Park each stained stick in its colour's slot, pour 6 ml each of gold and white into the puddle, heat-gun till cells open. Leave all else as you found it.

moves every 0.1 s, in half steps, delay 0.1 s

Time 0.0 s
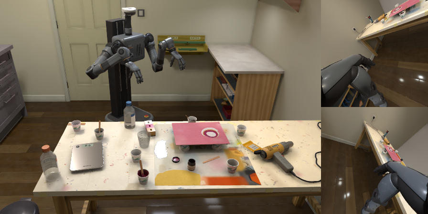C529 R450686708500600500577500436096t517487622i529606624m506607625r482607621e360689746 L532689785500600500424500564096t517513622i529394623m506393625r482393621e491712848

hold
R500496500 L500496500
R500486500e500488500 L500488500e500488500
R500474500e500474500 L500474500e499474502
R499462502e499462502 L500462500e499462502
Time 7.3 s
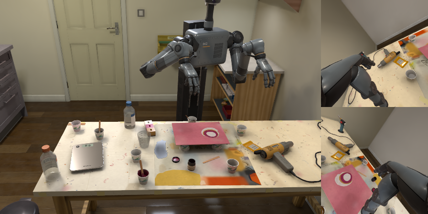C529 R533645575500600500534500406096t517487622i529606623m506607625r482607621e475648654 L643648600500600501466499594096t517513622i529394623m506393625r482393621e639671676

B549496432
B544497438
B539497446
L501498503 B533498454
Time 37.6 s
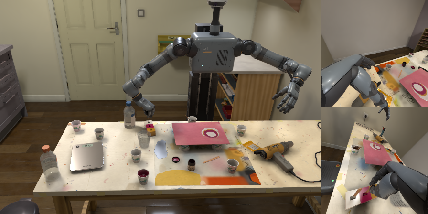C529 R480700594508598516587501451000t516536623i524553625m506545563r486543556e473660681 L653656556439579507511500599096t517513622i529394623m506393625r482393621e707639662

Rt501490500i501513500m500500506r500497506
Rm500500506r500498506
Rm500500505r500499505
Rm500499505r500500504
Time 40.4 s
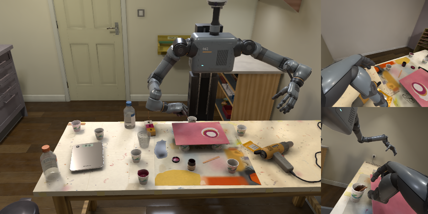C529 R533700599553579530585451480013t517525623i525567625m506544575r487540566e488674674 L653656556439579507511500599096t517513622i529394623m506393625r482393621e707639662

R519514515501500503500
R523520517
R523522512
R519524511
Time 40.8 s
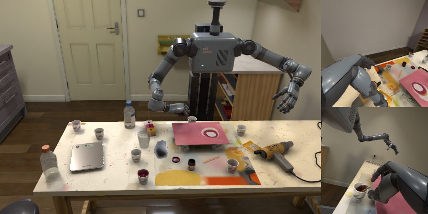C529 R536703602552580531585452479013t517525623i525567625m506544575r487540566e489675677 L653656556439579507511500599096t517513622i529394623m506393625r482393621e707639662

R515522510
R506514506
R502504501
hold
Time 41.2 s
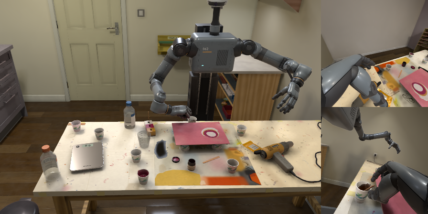C529 R539707604552580531585452479013t517525623i525567625m506544575r487540566e490676678 L653656556439579507511500599096t517513622i529394623m506393625r482393621e707639662

hold
Rt500503500i500499500
Rt500505500i500496500
Rt500505500
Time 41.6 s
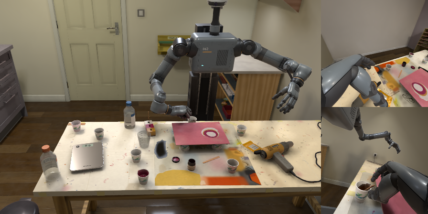C529 R539707604552580531585452479012t517527623i525566625m506544575r487540566e490676678 L653656556439579507511500599096t517513622i529394623m506393625r482393621e707639662

Rt500504500i500496500
Rt500504500i500496500
Rt500504500i500496500
Rt500504500i500496500
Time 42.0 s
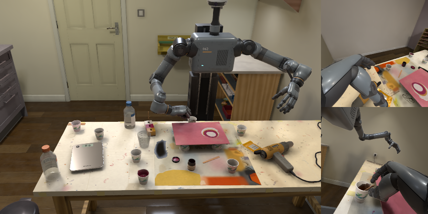C529 R539707604552580531585452479004t517532623i525561625m506544575r487540566e490676678 L653656556439579507511500599096t517513622i529394623m506393625r482393621e707639662

Rt500504500i500496500
Rt500504500i500496500
Rt500504500i500496500
Rt500504500i500496500
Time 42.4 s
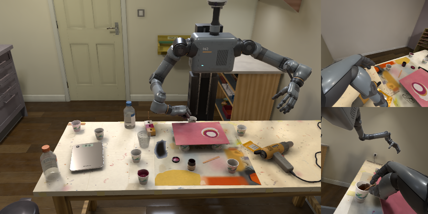C529 R539707604552580531585452479000t517537624i524556625m506544575r487540566e490676678 L653656556439579507511500599096t517513622i529394623m506393625r482393621e707639662

Rt500504500i500495500
R500498500t500501499i500498499
R498486499t501506498i500494497m500500499r500500499
R495470497t501511496i499490495m500500497r500500497
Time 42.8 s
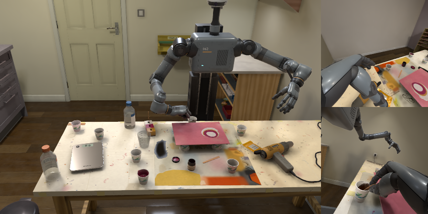C529 R539706604552580531585452479000t517539624i524553625m506544575r487540566e490675678 L653656556439579507511500599096t517513622i529394623m506393625r482393621e707639662

R491452495t501512495i499489495
R488440493t502511496m500500497r500500497
R488434493m500500497r500500497
R488436493500500500500m500500497r500500497
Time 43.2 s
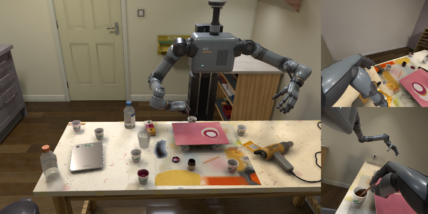C529 R537695602552580530585452479000t516542622i524552624m506544571r487540563e487674677 L653656556439579507511500599096t517513622i529394623m506393625r482393621e707639662

R489448494m500500497r500500497
R493464496
R496482498m500500497r500501497
R500494500
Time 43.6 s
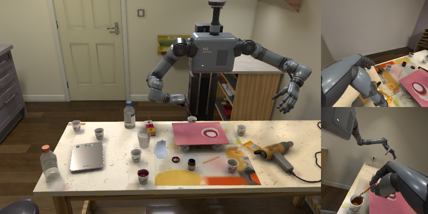C529 R535685601552580530585452479000t516541622i524552624m506544568r487540559e485672675 L653656556439579507511500599096t517513622i529394623m506393625r482393621e707639662

Rm500500497
Rt504510497m500501498r500501499
hold
hold
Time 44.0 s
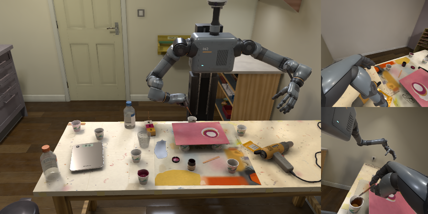C529 R535685601552580530585452479000t516541623i524552624m506544564r487542557e485672675 L653656556439579507511500599096t517513622i529394623m506393625r482393621e707639662

R484496496500506504500
R466492491499510511500
R445486484496516516500
R430484478495520522500
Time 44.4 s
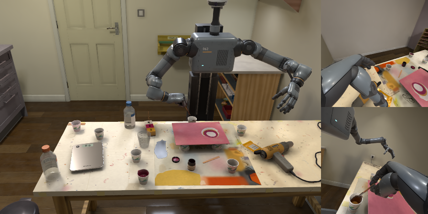C529 R530684600549583527587456475000t516541623i524552624m506545564r487542557e483670677 L653656556439579507511500599096t517513622i529394623m506393625r482393621e707639662

R420486475496522525500
R417490473495524527500
R415494472493526526500
R415496472493524526500
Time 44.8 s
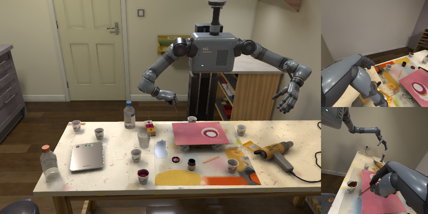C529 R512681594537592516588471461000t516541623i524552624m506545564r487542557e478665678 L653656556439579507511500599096t517513622i529394623m506393625r482393621e707639662

R416500475495524527500
R416502475494524528500
R421504473495524527500
R428506474494522524500
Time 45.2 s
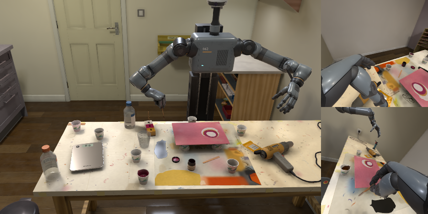C529 R494682588520598506584486447000t516541623i524552624m506545564r487542557e474661679 L653656556439579507511500599096t517513622i529394623m506393625r482393621e707639662

R443506480497516519500
R461506488497512514500
R481502494
hold
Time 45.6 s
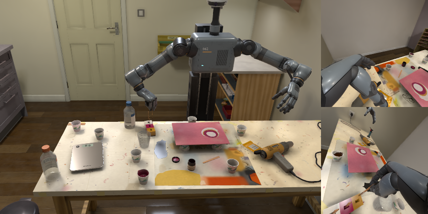C529 R482683584509600502578494438000t516541623i524552624m506545564r487542557e473659679 L653656555439579507511500599096t517513622i529394623m506393625r482393621e707639662

hold
hold
R502512501498488499500
R500524500496478500500
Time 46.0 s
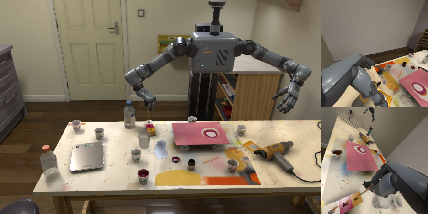C529 R482683584508600501579494438000t516541623i524552624m506545564r487542557e473659679 L653656556439579507511500599096t517513622i529394623m506393625r482393621e707639662

R500530500496472500500
R500532500496472500500
R500528500498482499500
R500524500500492500500
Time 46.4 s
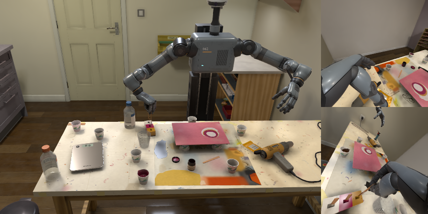C529 R482690584508600500589492455000t516541623i524552624m506545564r487542557e473660676 L653656555439579507511500599096t517513622i529394623m506393625r482393621e707639662

R500520500
R502520501
R500524500
R500526500
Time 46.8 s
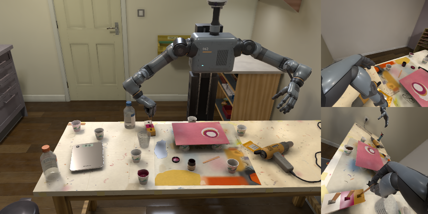C529 R482694584508600501590493457000t516541623i524552624m506545564r487542557e473661676 L653656556439579507511500599096t517513622i529394623m506393625r482393621e707639662

R500528500
R499526502
R500516500t504511496m500500499r500501499
hold
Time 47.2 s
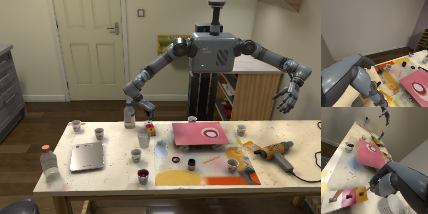C529 R482700584508600501590493457000t516541623i524552624m506545564r487542557e474662676 L653656556439579507511500599096t517513622i529394623m506393625r482393621e707639662

hold
hold
hold
Rt503508497i499493497
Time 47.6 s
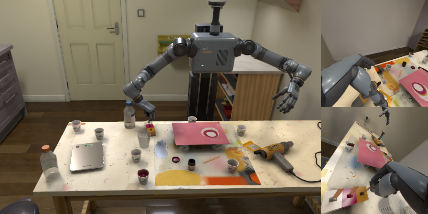C529 R482700584508600500590493457000t516541623i524552624m506545563r486543556e474662676 L653656556439579507511500599096t517513622i529394623m506393625r482393621e707639662

Rt501502499i500498499
Rt500499500i500501500
Rt500499500i500501500
Rt500498500i500501500
